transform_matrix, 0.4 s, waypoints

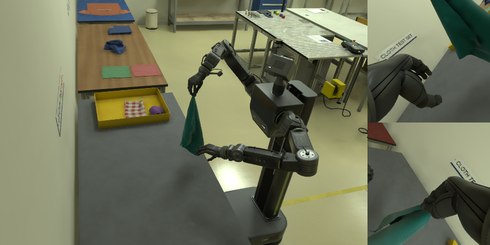R 530 -39 466, 13 6 -99, 89 43 15, 0, tips 12 40 102, 18 38 104, 4 43 106, -11 39 102, -23 40 92. L 528 188 234, 36 -35 -87, -63 59 -50, 45, tips 13 -11 104, 17 -68 105, 3 -68 105, -11 -69 102, -23 -70 92. Base. Camera 1027 1280 1236, -27 -78 -56, -96 28 6
right matrix: -0.435 0.890 0.133 0.530 0.900 0.431 0.059 -0.039 -0.005 0.145 -0.989 0.466; gripper: 0.000; thumb: 0.012 0.040 0.102; index: 0.018 0.038 0.104; middle: 0.004 0.043 0.106; ring: -0.011 0.039 0.102; little: -0.023 0.040 0.092
left matrix: -0.686 -0.635 0.356 0.528 -0.728 0.592 -0.347 0.188 0.009 -0.497 -0.868 0.234; gripper: 0.045; thumb: 0.013 -0.011 0.104; index: 0.017 -0.068 0.105; middle: 0.003 -0.068 0.105; ring: -0.011 -0.069 0.102; little: -0.023 -0.070 0.092
base: 0.000 0.000 0.000

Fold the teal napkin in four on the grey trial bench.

right matrix: -0.428 0.895 0.126 0.527 0.904 0.425 0.056 -0.039 -0.004 0.138 -0.990 0.467; thumb: 0.018 0.067 0.083; index: 0.016 0.022 0.095; middle: 0.004 0.030 0.099; ring: -0.011 0.038 0.102
left matrix: -0.699 -0.619 0.357 0.526 -0.715 0.607 -0.347 0.188 -0.002 -0.498 -0.867 0.232; thumb: 0.013 -0.010 0.104; index: 0.018 -0.068 0.105
base: 0.000 0.001 0.000
